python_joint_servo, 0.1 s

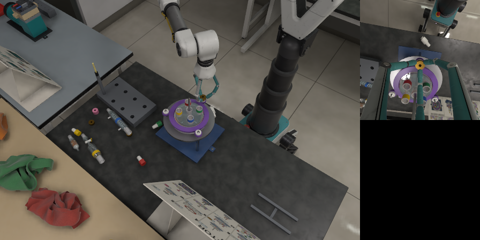R joints 73 45 -87 109 -104 86 166, 427 -122 180, 0 0 -100, 20 98 0, 22, tips 0 -17 199, 16 9 199, -15 9 199. Torso joints 444. Base. Camera 1001 399 1130, -37 -43 -82, -74 67 -2
arm.servo_j([1.281, 0.783, -1.520, 1.904, -1.821, 1.497, 2.899])
arm.gripper.move(0.022)
arm.move_thumb(0.000, -0.017, 0.199)
arm.move_index(0.016, 0.009, 0.199)
arm.move_middle(-0.015, 0.009, 0.199)
torso.move(0.444)
base.move(0.000, 0.000, 0.000)

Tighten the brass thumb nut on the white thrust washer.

arm.servo_j([1.285, 0.781, -1.524, 1.899, -1.818, 1.494, 2.836])
arm.gripper.move(0.007)
arm.move_thumb(0.000, -0.010, 0.197)
arm.move_index(0.006, 0.005, 0.196)
arm.move_middle(-0.007, 0.003, 0.196)
